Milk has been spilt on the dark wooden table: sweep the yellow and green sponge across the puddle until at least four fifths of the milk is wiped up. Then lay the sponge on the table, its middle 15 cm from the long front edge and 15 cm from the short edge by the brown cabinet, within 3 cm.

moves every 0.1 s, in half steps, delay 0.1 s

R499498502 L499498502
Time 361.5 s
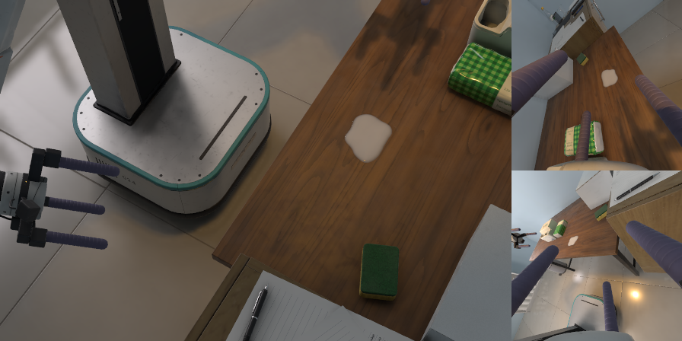C561 R438757379592539500505487401116e423657424 L563757491464539415426543551116e555681624

R502506507497498500500
R508518513490496503500
R517536520482494504500
R526552529474492505500
R532560534468490506500
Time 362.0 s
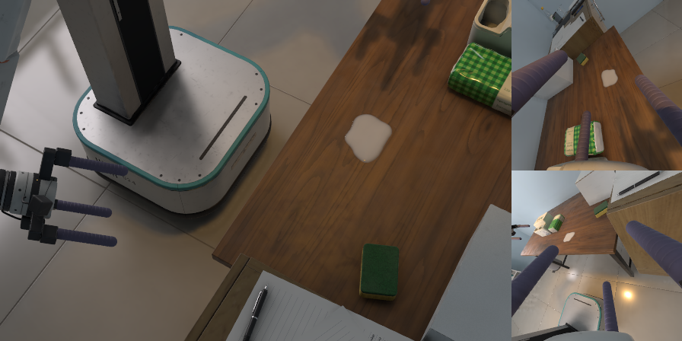C561 R442765383591541499510475404116e425659423 L563757491464539415426542551116e555681624

R536560535467488508500
R539556532466488509500
R541548528466490509497
R545538526466490509500e520502503
R548532523464490511496
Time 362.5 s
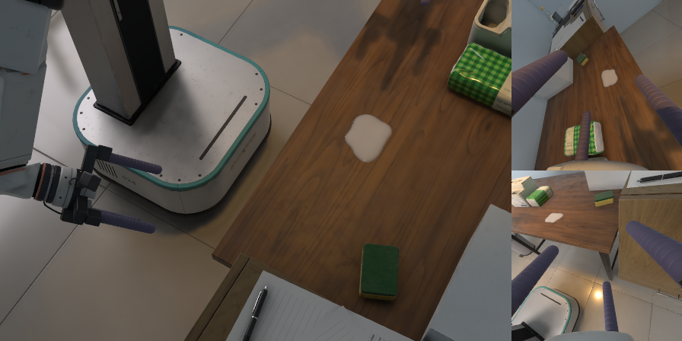C561 R452779390589546494522449417116e428662421 L563757491464539415426542551116e555681624

R551526519466490512500
R554522515468490513500
R555516514468492513500
R556510512466492515500
R557506511466492515500
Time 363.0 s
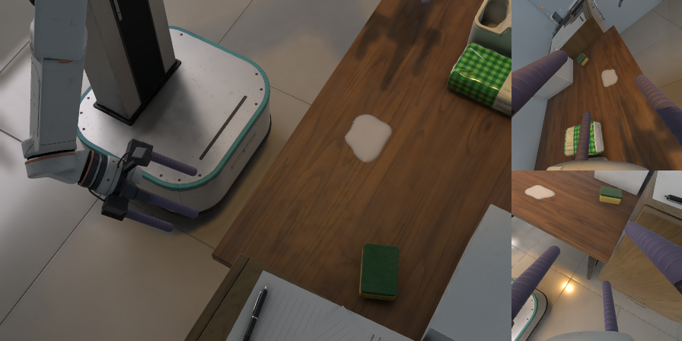C561 R467786395584553486536428440112e438661425 L563757491464539415426542551116e555681624

R561504509468492516497
R562500507468492519500
R565498507468492519500
R570496507470492520500e570486573
R571494509472492521496e549478572
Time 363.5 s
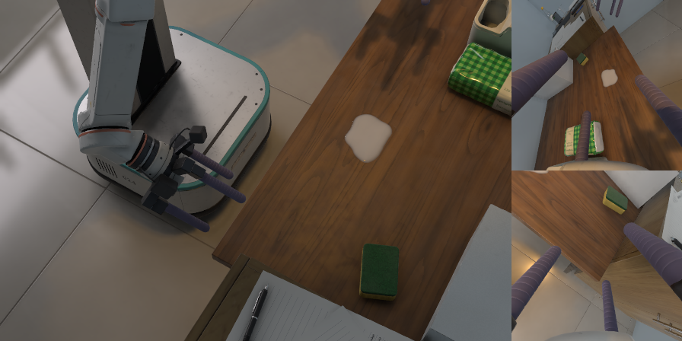C561 R487787397575562474555422470109e461657443 L563757491464539415425542551116e555681624

R575492507472494524500e530472570
R581492506475496526500e521472568
R582494501480496530500e537484578
R580500497483498532500e558502589 L499498502
R576506492485500534496e560516583
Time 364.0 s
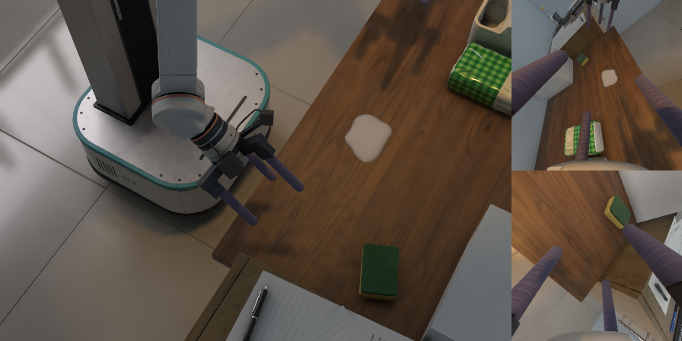C561 R510787397558572463575435490105e471652464 L563757491464539415426543551116e555681624

R568510483488500533500e549522562
R561508476489500534500
R554508468486498535500
R549506465486496535497
R549504465486494535500
